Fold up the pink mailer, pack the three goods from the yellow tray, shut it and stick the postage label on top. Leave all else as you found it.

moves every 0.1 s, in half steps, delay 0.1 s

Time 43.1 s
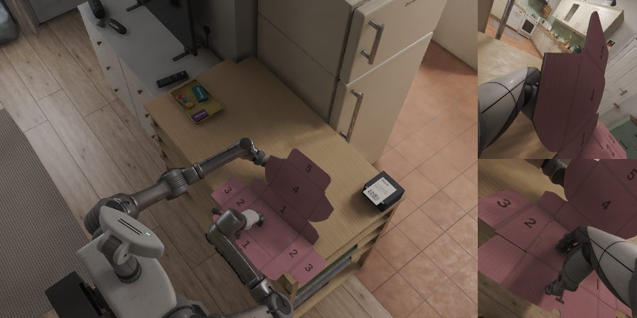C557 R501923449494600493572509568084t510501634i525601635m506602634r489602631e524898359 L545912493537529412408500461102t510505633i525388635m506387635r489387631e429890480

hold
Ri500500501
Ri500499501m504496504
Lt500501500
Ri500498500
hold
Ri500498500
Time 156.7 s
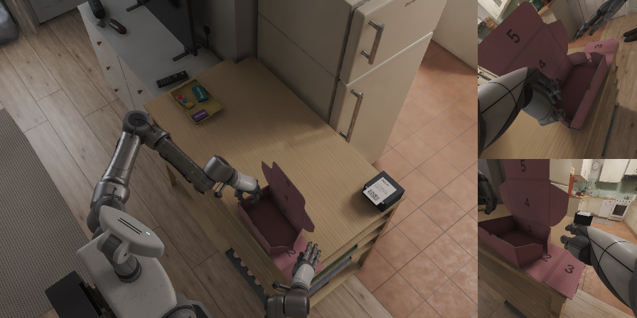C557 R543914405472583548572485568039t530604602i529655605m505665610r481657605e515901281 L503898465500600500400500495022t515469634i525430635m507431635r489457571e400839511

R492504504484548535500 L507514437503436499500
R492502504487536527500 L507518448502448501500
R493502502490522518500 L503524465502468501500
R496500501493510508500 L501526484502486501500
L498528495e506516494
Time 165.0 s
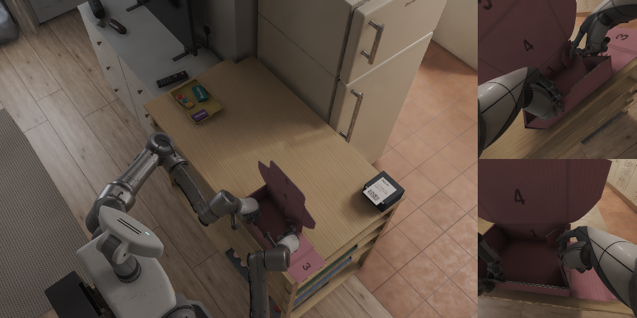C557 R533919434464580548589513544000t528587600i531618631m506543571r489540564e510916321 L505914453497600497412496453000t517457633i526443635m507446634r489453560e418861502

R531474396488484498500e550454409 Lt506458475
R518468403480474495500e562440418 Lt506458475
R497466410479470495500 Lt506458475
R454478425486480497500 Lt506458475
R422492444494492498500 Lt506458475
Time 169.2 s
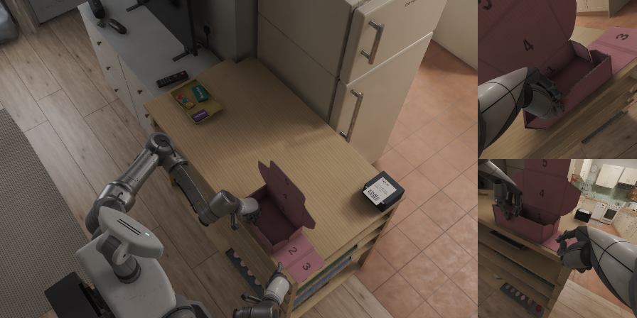C557 R523918393484589542568480570000t527586601i531619631m506543570r489540564e497907272 L505914453497600498412496453000t517457633i526443635m507446634r489453560e418861502

R499510491510492484500 L495516496t506458475
R498516487515488475500 L495512496t506458475
R499520483519486468500 L497508497t506458475
R500522481520484465500 L496500499499502504500t506458475
R498524480520484465500 L500494500496500507500t506458475e509480503
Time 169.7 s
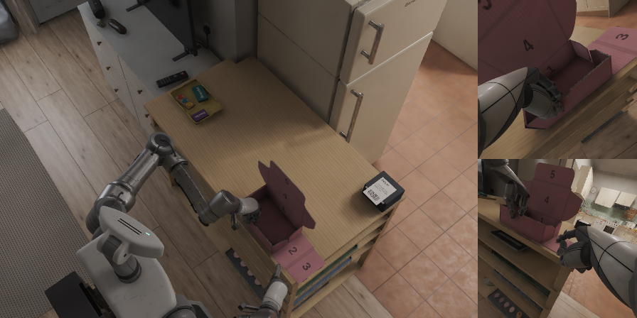C557 R524921391495587550557462573000t527586601i531619631m506543570r489540564e488906265 L505914453496600497412495453000t517457633i527443635m507445634r489453560e418861503

R506526487522484465500 L507482504492500512500t506458476e515468505
R519528500522484465500 L513466511487502519500t506458476
R528528510520486467500 L518460515483500526500t506458475
R527524513518488472500 L523460518480500529500t506458475
R520518511513490479500 L526462517480500527500t506458475m498520487
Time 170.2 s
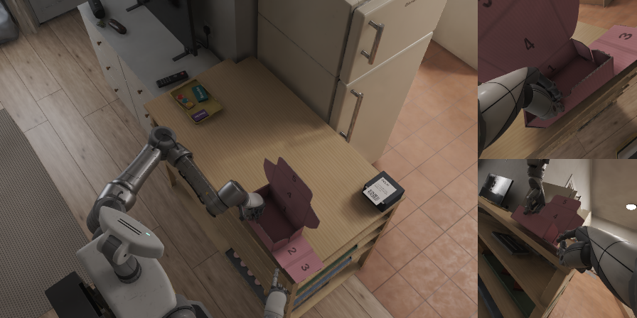C557 R528928390514574566529433569000t527586601i531619631m506543570r489540564e481905260 L507908454481598488414478454000t517457634i527443635m507445634r489453560e423851504

R513512506509494486500 L522464516482500523500t506458475
R505506504505496491500 L516472514485500518500t506458475
R501502503 L509484510490500511500t506458475
L504490506496500507500t506458475
Lt506458475
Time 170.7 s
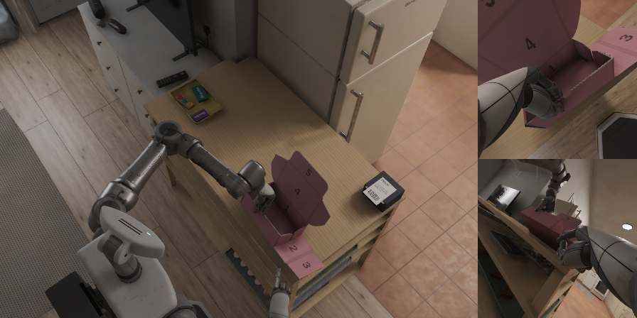C557 R532930392518567572516426565000t527586601i531619631m506543570r489540564e483906262 L512900458463589474421455460000t517457634i527443635m506445634r489453560e430843502

Lt506458475
Lt506458475
L498500499t506458475
Lt506458475
Lt506458475
Lt506458475
R496498499 Lt506458475
Lt506458475
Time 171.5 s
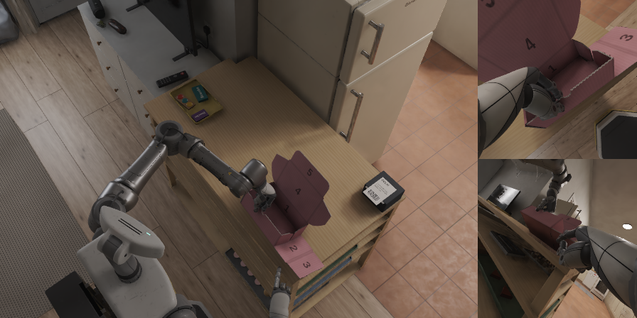C557 R532931392518567572516426565000t527586601i531619631m506543570r489540564e483906262 L512899458461588473421454460000t517457634i527443635m506445634r489453560e431842502

Lt506458475
Lt506458475
R501500503 Lt505458475
R512500508 Lt505458475
R523500514 Lt505458475
R530500519 Lt505458476
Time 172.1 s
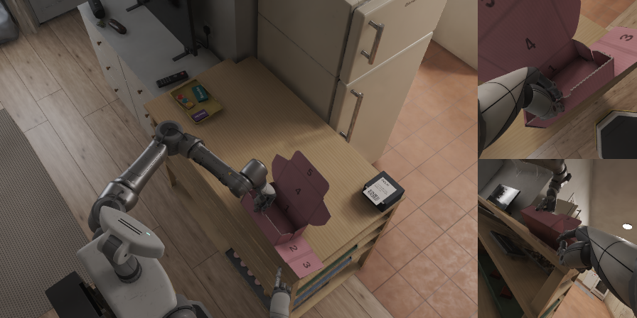C557 R533931393518567572516426565000t527586601i531619631m506543570r489540564e484906263 L512899458462588473421454460000t517457634i527443635m506445634r489453560e431842502

R533500522 L496500499t505458475
R529500520 L489508494505500491500t505458475
R520500515 L479518488512500483500t505458476
R509498510 L470530481517500476500t505458476
L467538478521500469500t505458476
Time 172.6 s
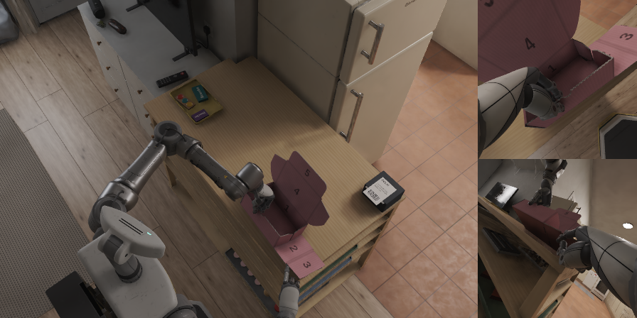C557 R541931398518567572516426565000t527586601i531619631m506543570r489540564e491907268 L511902457467592478419460458000t517457634i527443635m506445634r489453560e428844503

L467546478524500468500t505458476
L471550480520502471500t505458475e470556496
R499496502 L480546483514502477500t505458475e477548494
R496490505 L489536490509502486500t505458475
R492480512 L492524497t505458475
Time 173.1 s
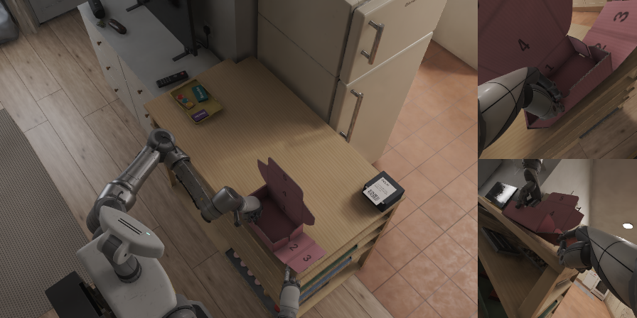C557 R542931398518567572516426565000t527586601i531617632m506543570r489540564e492907268 L505913452494600495412492453000t517457634i527443635m506446634r489453560e419857503

R488472521i500502499 L494520500t506458476m499518489
R485474539i500503499 Lt506458476
R482482553 Lt506458476
R479490556 Lt506458475
R477496549i501503499 Lt506458475
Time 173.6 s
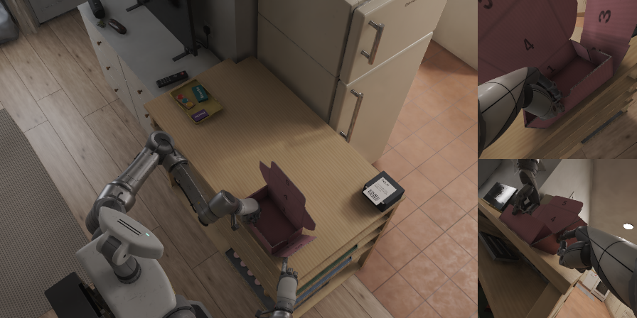C557 R539926406518567572516426565000t527586601i530618631m506543570r489540564e493910274 L505914452496600497412496454000t517457634i527444635m506446634r489453560e419859503

R481498536 Lt506458476
R490500518500498500500 Lt506458476
R505506480496494501500i503502499 Lt506458476
R517512444489490501500 Lt506458475
R526506416479482499500i503501499 Lt506458475
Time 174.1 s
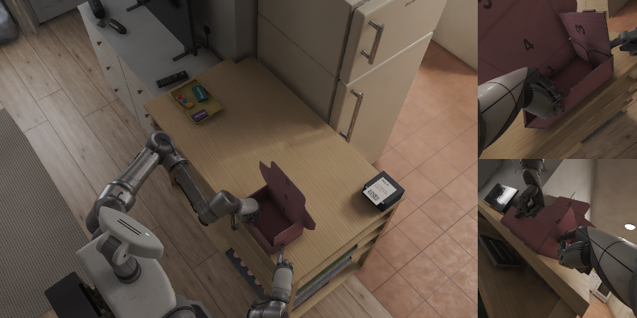C557 R536926412517567572516426566000t527586601i530620631m506543570r489540564e494913278 L505914452496600497411496454000t517457634i527444635m506446634r489453560e419859503

R530492405472472501500i502500499 Lt506458476
R544474414468468502500i500499500 Lt506458475
R555460430468470502500 Lt506458475
R561456451470474502500i499499501 Lt506458475
R562458466472476501500i499499501e598320540 Lt506458476
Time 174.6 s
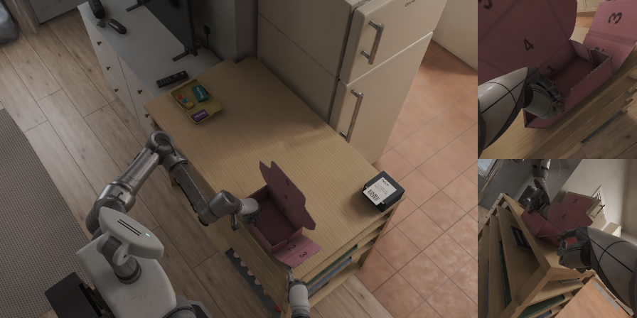C557 R545923389502583556498444583000t527586601i532620630m506543570r489540564e526870261 L505914452496600498412496454000t517457634i527444635m506446634r489453560e418859503

R548466478478482501500e562376540 Lt506458476
R525480488487490502500e531430525 Lt506458476
R510490497e516470516 Lt506458476
Lt506458476
Lt506458475
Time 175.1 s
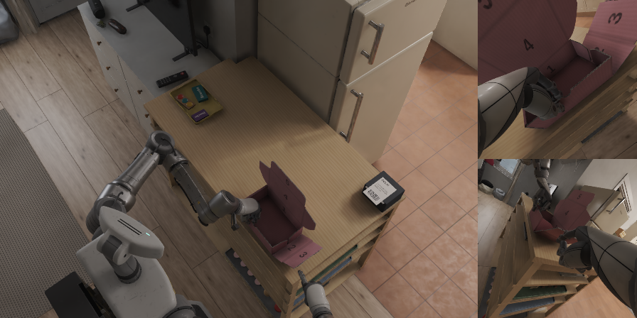C557 R555917383495590542488457590000t527586601i531619631m506543570r489540564e540841267 L505914452496600497412496454000t517457634i527444635m506446634r489453560e419859503

Lt506458475
Lt506458476
Lt506458476
Lt506458476
Lt506458475
Lt506458475
Lt506458476
Lt506458476
Lt506458476
Rt500499502 Lt506458475
Rt497490512i499499501m500498506 Lt506458475
Rt492467528i497497502m500504532r500501502 Lt506458475
Rt485428533i495495503m500528556r500502504 Lt506458476
Rt485418522i496494503m501562558r500502506 Lt506458476
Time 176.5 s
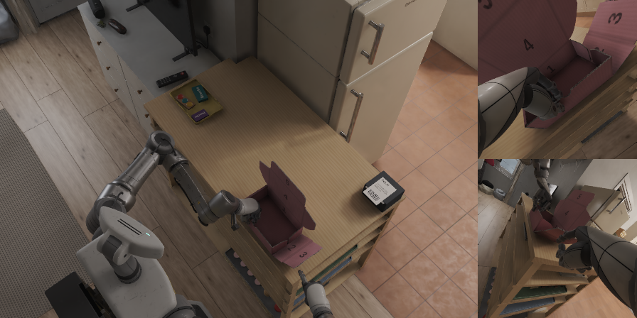C557 R555917383495591542487457590000t525577613i530618632m505541578r489541564e541841268 L505914452496600497412496454000t517457634i527444635m506446634r489453560e419859503

Ri497496502m501559535r500502506 Lt506458476
Rt495465497m501541510 Lt506458475
Rm501520500 Lt506458475
Rt499493498 Lt506458475
R501498504498498499500t500500499i500498501m500495500 Lt506458476
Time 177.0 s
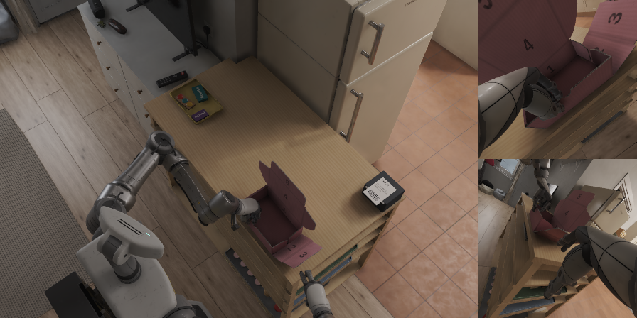C557 R555917383495591542487457590101t509493634i526613635m506607635r489543571e541841268 L505914452496600497412496454000t517457634i527444635m506446634r489453560e419859503

R506492506494490498500t501505500i500494500m500488500 Lt506458476
R513488506492482499500t501509500i500491500m500488500 Lt506458475
R516488508490480499500t502510501i500490500m500491500 Lt506458475
R516490508491480497500t502510500i500490500m500491500 Lt506458476
R518490510492480497500t502511500i500490500m500495500 L496520501t506458476
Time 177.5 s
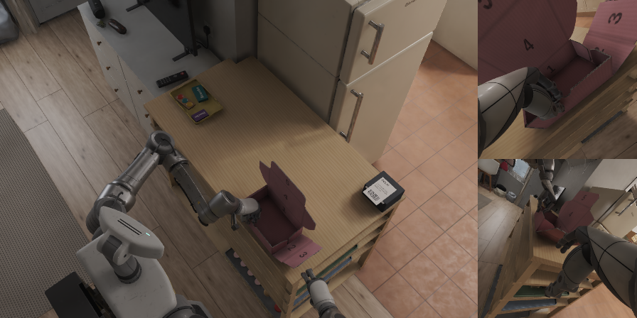C557 R558915384491593537477462590085t510499634i525603635m507598635r489543571e546835274 L505914452496600497412496454000t517457634i527444635m506446634r489453560e419859503

R519492513496480501500t502510500i500490500m500495500 Lt506458476
R521496518497480501500t500507500i500497500m500496499 Lt506458475
R526498524498478499500t500500501m500499500 Lt506458475
R528496529500476500500t500501500i500498500m500499500 Lt506458476
R524496529500478500500t501514499i500492500m500494500r500500499 Lt506458476
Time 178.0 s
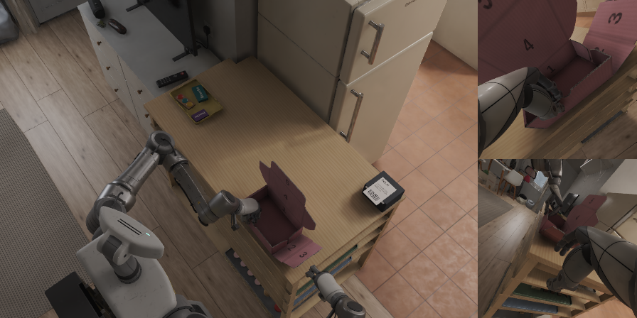C557 R564914389485594531458466584065t512510634i525593635m507590635r489543571e553833289 L505914452496600497412496454000t517457634i527444635m506446634r489453560e419859503

R516496529500482500500t500499500i501500500m500500501 Lt506458476
R505498529500486500500t500499500i501500500m500501500r500500501 Lt506458476
R492498531502492501500i500502500m500502500r500500501 Lt506458476
R480498533504496501500m500501500 Lt506458475
R475494536507498504500 Lt506458476
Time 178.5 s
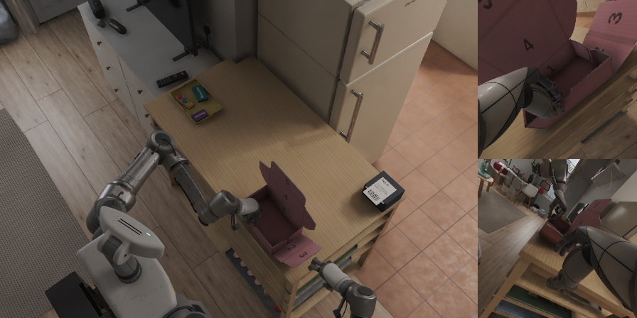C557 R566913396480594529447465577061t512512634i526590635m507590635r489543572e556835298 L505914452496600497412496454000t517457634i527444635m506446634r489453560e419859503

R472486539510500508500 Lt506458476
R469470542515500511500 Lt506458476
R465460547519500513500 Lt506458476
R461460552519500513500 Lt506458475
R458466555517500512500 Lt506458475
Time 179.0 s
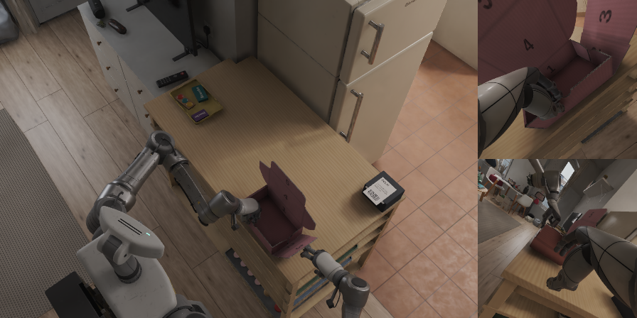C557 R559907407472588539450452572061t512512634i526590636m507590636r489543572e556839301 L505914452496600497412496454000t517457634i527444635m506446634r489453560e419859503

R459474560517500512500 Lt506458476
R458484562516500510500e502528530 Lt506458476
R459492558512502508500 Lt506458476
R461500552509502505500 Lt506458476
R462508548m500500499 Lt506458475
